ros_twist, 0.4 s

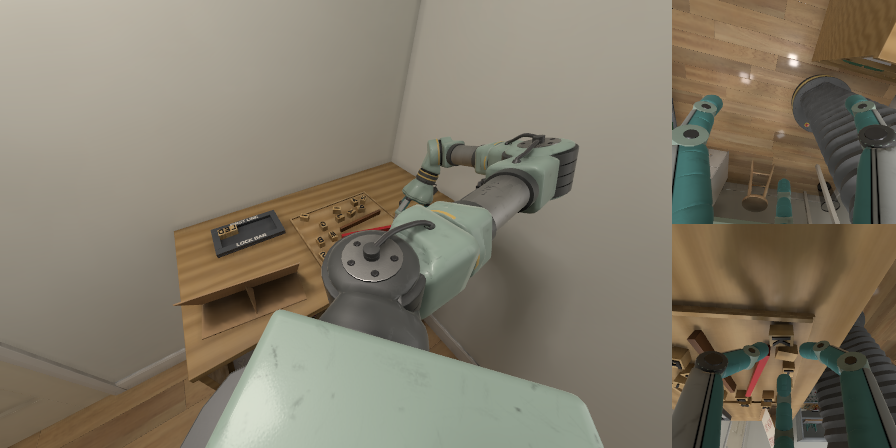R -20 -674 906, 22 28 -93, -38 91 18, 41, tips 0 -29 147, 24 14 147, -24 14 146. L 423 160 1088, 0 0 -100, 0 -100 0, 142, tips 0 82 147, 71 -41 147, -71 -41 147. Base. Head -74 43. Camera 45 -82 1414, 20 -70 -68, -96 -27 0

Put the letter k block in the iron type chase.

right_twist: {linear: {x: 0.006, y: -0.001, z: -0.023}, angular: {x: 0.01, y: -0.02, z: 0.02}}
right_gripper: {position: 0.041}
right_thumb: {thumb_x: 0.000, thumb_y: 0.000, thumb_z: 0.000}
right_index: {index_x: 0.000, index_y: 0.000, index_z: 0.000}
right_middle: {middle_x: 0.000, middle_y: 0.000, middle_z: 0.000}
left_twist: {linear: {x: 0.000, y: 0.001, z: 0.000}, angular: {x: 0.00, y: 0.00, z: 0.00}}
left_gripper: {position: 0.142}
left_thumb: {thumb_x: 0.000, thumb_y: 0.000, thumb_z: 0.000}
left_index: {index_x: 0.000, index_y: 0.000, index_z: 0.000}
left_middle: {middle_x: 0.000, middle_y: 0.000, middle_z: 0.000}
cmd_vel: {linear: {x: 0.000, y: 0.000}, angular: {z: 0.000}}
head: {pan: 0.00, tilt: 0.00}
